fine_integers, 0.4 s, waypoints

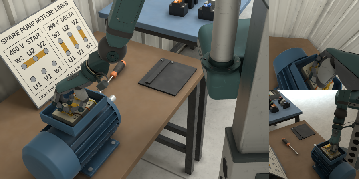R -15 575 205, -16 13 -98, 10 99 11, 0, tips 17 36 106, 19 56 108, 7 45 70. Base. Camera -720 336 868, 77 5 -64, 1 -100 -6
-1492,57521,20492,-1429,-29676,-1775,0,1656,3587,10640,1932,5607,10840,656,4480,7024,0,0,0

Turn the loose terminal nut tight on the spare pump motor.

-1512,57541,20373,-1435,-29689,-1760,493,1704,3313,10538,1952,6126,10801,655,4478,6945,-3,0,2
